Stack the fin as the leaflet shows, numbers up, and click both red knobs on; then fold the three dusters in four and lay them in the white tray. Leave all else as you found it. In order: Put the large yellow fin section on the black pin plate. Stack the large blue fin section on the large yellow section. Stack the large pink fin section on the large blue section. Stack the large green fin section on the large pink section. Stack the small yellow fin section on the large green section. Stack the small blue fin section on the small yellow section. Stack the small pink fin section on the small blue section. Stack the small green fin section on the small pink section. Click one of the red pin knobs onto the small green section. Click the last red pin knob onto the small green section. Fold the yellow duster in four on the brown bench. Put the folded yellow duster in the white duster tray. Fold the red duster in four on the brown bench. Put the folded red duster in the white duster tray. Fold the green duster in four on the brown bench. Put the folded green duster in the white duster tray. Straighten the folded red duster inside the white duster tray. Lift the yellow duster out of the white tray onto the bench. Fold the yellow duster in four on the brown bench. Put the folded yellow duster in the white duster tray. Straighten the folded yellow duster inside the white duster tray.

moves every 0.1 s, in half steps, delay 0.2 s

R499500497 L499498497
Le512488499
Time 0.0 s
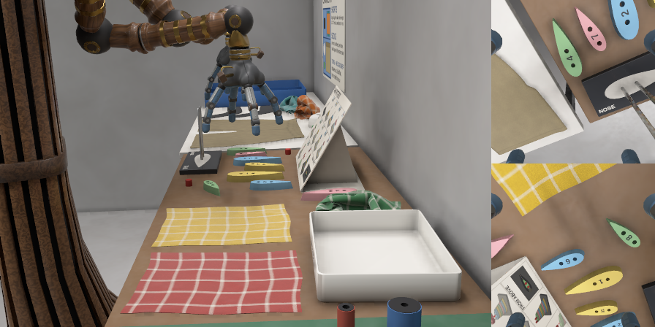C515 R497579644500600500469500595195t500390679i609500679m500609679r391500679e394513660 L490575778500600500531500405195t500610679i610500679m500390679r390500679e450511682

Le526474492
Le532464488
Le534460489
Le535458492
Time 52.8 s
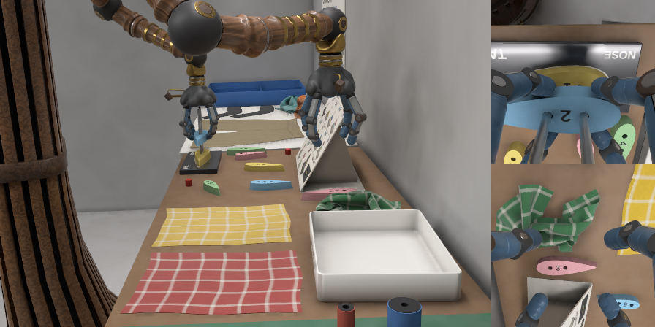C515 R554583606500600500426500567100t500440679i560500679m500560679r440500679e475509537 L457608754500600500431500572063t500541678i541501678m499459678r458500678e373490795

hold
Lt499490497i483494494m507515495r517506494
Lt500496499i494496498m504505499r506504498
Lt500500499i501500500m500499500r499500500
Lt500501500m500499500
Lt500502500i502499500m501498500r499501500
Lt500502500i502499500m501498500r498501500
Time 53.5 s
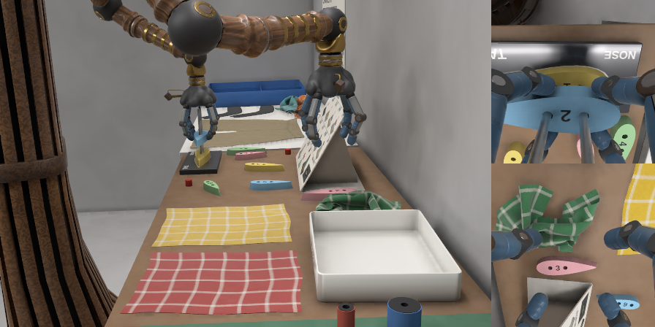C515 R554583606500600500426500567100t500440679i560500679m500560679r440500679e475509537 L457608754500600500431500572065t500542678i543502678m498457678r457498678e373490795

Lt500506500i506499500m501495500r495502500
Lt500508500i509499500m502491500r492501500
Li507499500m501493500
hold
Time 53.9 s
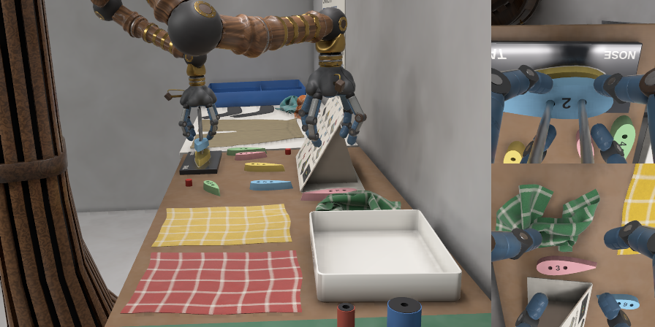C515 R554583606500600500426500567100t500440679i560500679m500560679r440500679e475509537 L457608754500600500431500572073t500547678i547501678m499454678r453500678e373490795

Lt500502501
Lm500499501
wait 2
Rt500499500i501500500m500501500r499500500 L499494497
R498500499 L499488497
R497502501 L498478499
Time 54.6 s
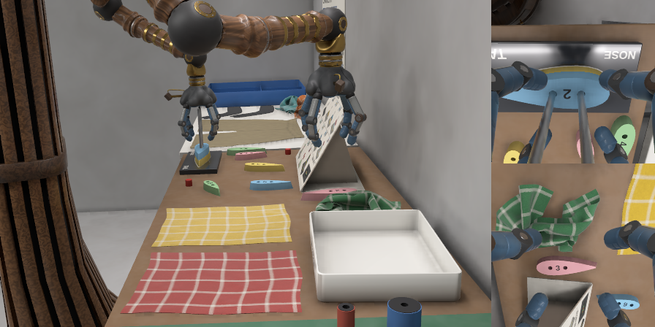C515 R554583606500600500426500567100t500440679i560500679m500560679r440500679e475509537 L457608754500600500431500572086t500553679i552500678m500447679r448500678e373490795

R497504503 L498468499
R497504505 L498458499
R497506505 L497448501
R497508505 L498436499
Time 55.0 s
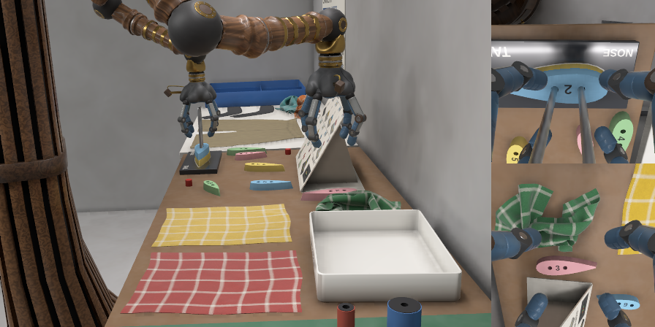C515 R554583607500600500426500567101t500439679i560500679m500560679r440500679e475510537 L457603753501600500431501572086t500553679i552500678m500447679r448500678e373488797

R497510507 L498426499
R498512510502498501500 L501420498
R498514510 L498420499499500502500
R497514512503500499500 L500428504499496502500
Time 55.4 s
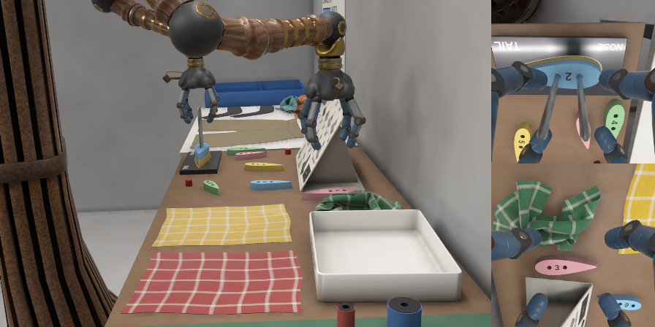C515 R554585608500600500426500567101t500439679i560500679m500560679r440500679e475510539 L457590754501600500431501572086t500553679i552500678m500447679r448500678e371482800

R497516512 L503442512499490502500
R497518512 L506468525499482502500
R496518514503500499500 L510490540500472500500
R496520518 L513498543500468500500
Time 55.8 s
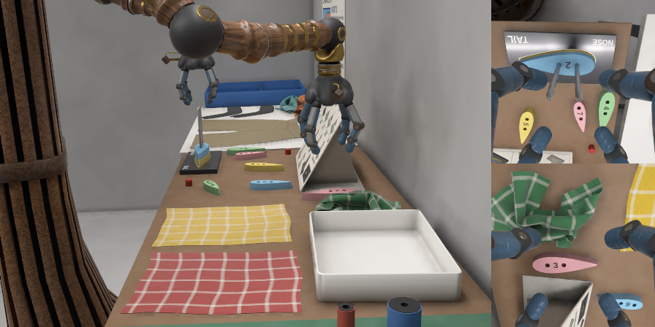C515 R553589611500600502426498567101t500439679i560500679m500560679r440500679e475511541 L458574755500600500428500569086t500553679i552500678m500447679r448500678e369474803

R495522520503500499500 L512498545500468500500
R495524520 L512498545500468500500e499504497
R498526519503498499500 L511500543500470500500
R498526519504498500500 L512498541500470500500
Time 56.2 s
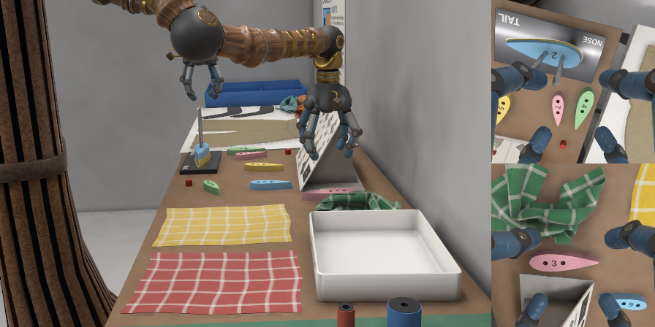C515 R553594616500600504425497567101t500439679i560500679m500560679r440500679e475513544 L461573765500600500414500551086t500553679i552500678m500447679r448500678e367476803

R495526520 L512498541502468501500
R495528520503500499500 L513498543503468499500
R496528522503500499500 L513500543501470498500
R497526521503500499500 L511500543500470500500
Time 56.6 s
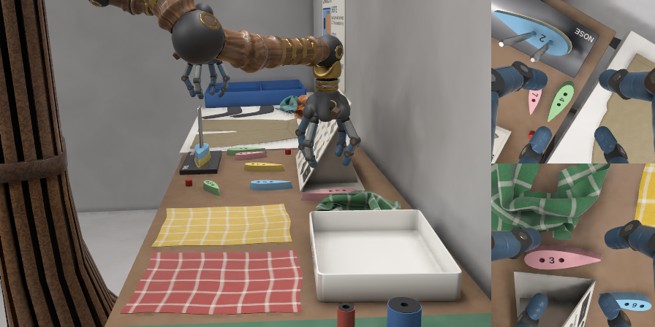C515 R553600620499600505425496566101t500439679i560500679m500560679r440500679e475515548 L464573775499600499404500528086t500553679i552500678m500447679r448500678e366477802

R498524519503500499500 L511502543502468501500
R497526516503500499500 L514506546503468499500
R499526513 L516512547501470498500
R499524511 L517514545501470498500e520512496
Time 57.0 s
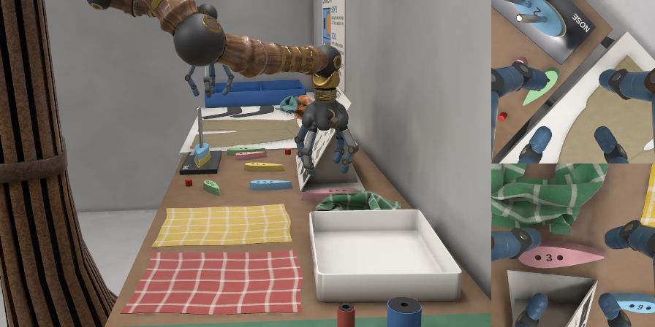C515 R552606626499600507425495566101t500439679i560500679m500560679r440500679e476516552 L467573785499600499400499504086t500553679i552500678m500447679r448500678e366480801

R499522511502500501500 L517516545502468501500e523510497
R501522507 L516514547502468501500e524512496
R502520505 L516514547501470498500e523512493
R502516505 L516514547501470498500
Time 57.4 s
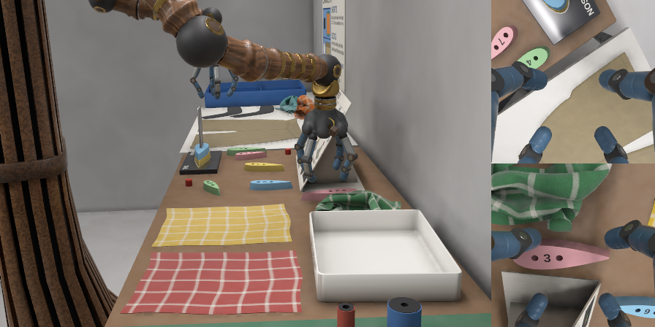C515 R552612629499600508425494566101t500439679i560500679m500560679r440500679e477517556 L471577796499600499402499480086t500553679i552500678m500447679r448500678e369483800

R499516506 L515516544503470499500
R500514504 L515516544503470499500
R501512503 L516514542503472499500
R501510503 L514510537503476499500
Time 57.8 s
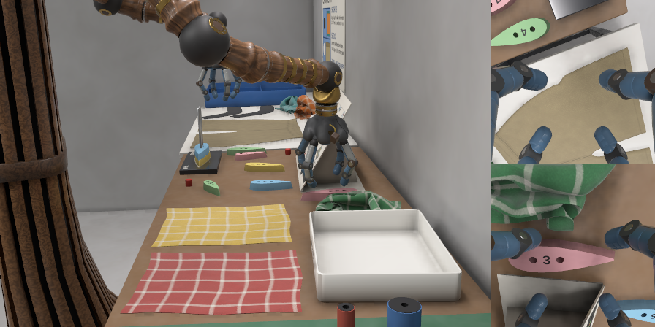C515 R553617631499600508425494566101t500439679i560500679m500560679r440500679e478517559 L475581807499600499410499457086t500553679i552500678m500447679r448500678e374485798

R499508502 L510508531503478499500
R500506500 L507506523501482498500
R498504499 L505504518501488498500
R498502499 L504502511502492501500
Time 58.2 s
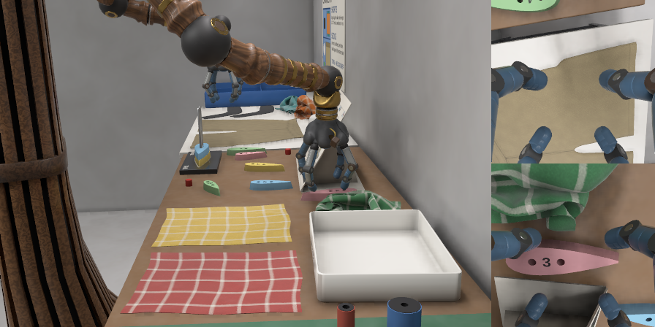C515 R554620632499600508425494566101t500439679i560500679m500560679r440500679e478517561 L478584816500600499420499440086t500553679i552500678m500447679r448500678e378488797

L501502503502496501500
L500500500
hold
hold
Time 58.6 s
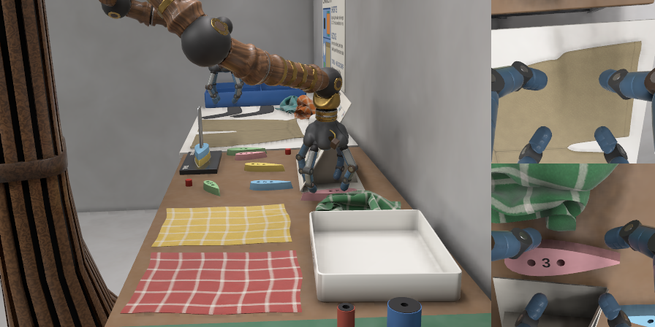C515 R554621632499600508425494566101t500439679i560500679m500560679r440500679e478517562 L479585819500600499425499434086t500553679i552500678m500447679r448500678e381488796

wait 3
R500500496
R501500494
hold
hold
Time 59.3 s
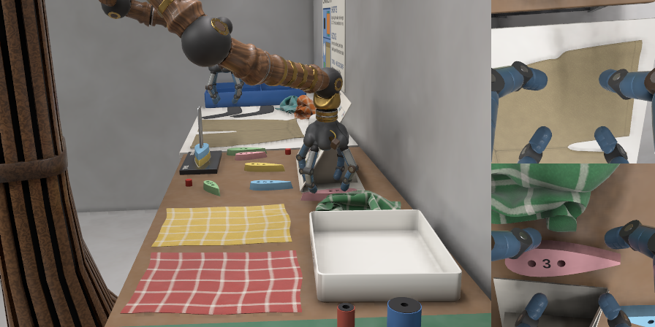C515 R554621632499600508425494566101t500439679i560500679m500560679r440500679e478517562 L479585820500600500425500434086t500553679i552500678m500447679r448500678e381488796

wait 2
R496500498
R496504498501500498500
R497508501
R497510501
R497510501
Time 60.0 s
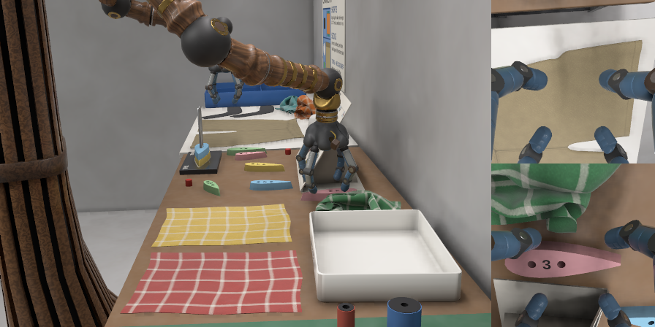C515 R554621632499600508425494566101t500439679i560500679m500560679r440500679e478517562 L479585820500600500425500434086t500553679i552500678m500447679r448500678e381488796

R498508499
R498508499
R497510497
R497510497
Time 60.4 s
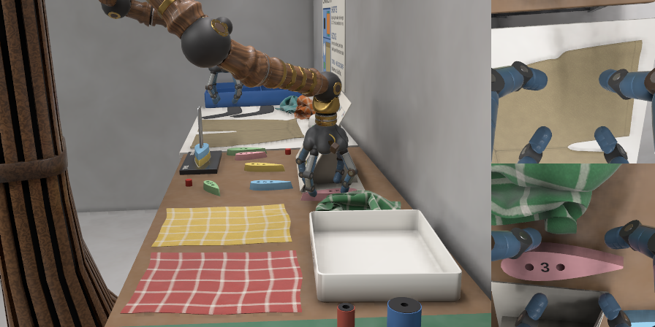C515 R554624633500600508425494566101t500439679i560500679m500560679r440500679e478518563 L479585820500600500425500434086t500553679i552500678m500447679r448500678e381488796

R498508499
R498510499
R499510497
R499510497
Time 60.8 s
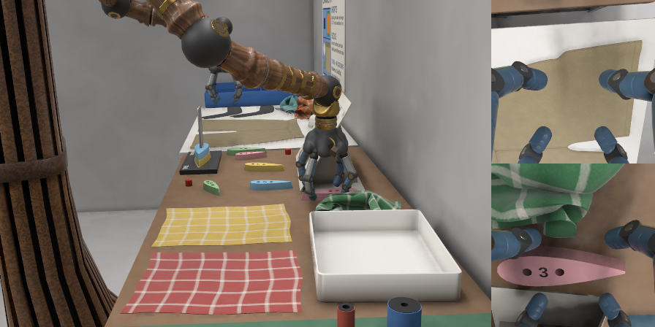C515 R554626633500600508425494566101t500439679i560500679m500560679r440500679e478518565 L479585820500600500425500434086t500553679i552500678m500447679r448500678e381488796

R497510497
R497508497
hold
R498500499
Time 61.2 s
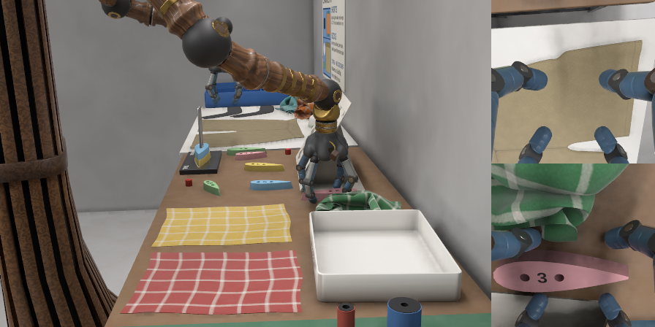C515 R554629633499600508425494566101t500439679i560500679m500560679r440500679e478518566 L479585820500600500425500434086t500553679i552500678m500447679r448500678e381488796

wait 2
Rt500501500i499500500m500499500r501500500
Rt500506500i493500500m500493500r507500500
Rt500512500i488500500m500488500r512500500
Rt500512500i488500500m500488500r512500500
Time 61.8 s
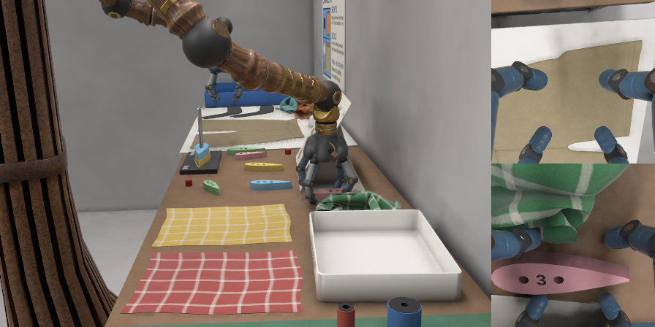C515 R554629633500600508425494566101t500440679i560500679m500560679r440500679e478518566 L479585820500600500425500434086t500553679i552500678m500447679r448500678e381488796

Rt500512500i488500500m500488500r512500500
Rt500512500i488500500m500488500r512500500
Rt500512500i488500500m500488500r512500500
Rt500498500i488500500m500488500r499499500
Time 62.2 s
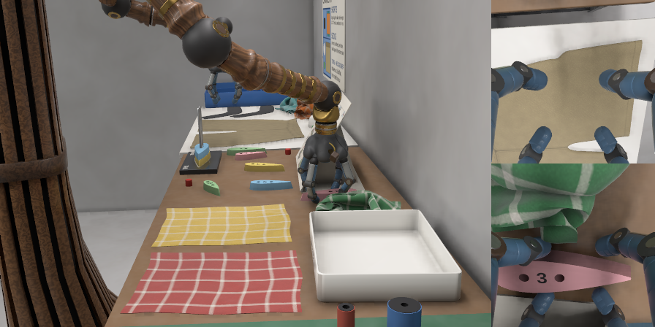C515 R554629633500600508425494566071t500455679i546500679m500546679r454500679e478518566 L479585820500600500425500434086t500553679i552500678m500447679r448500678e381488796

Ri488500500m500488500
Ri488500500m500487500
Ri491500500m500494500
Rt500507498i494501496m501494496r510500497
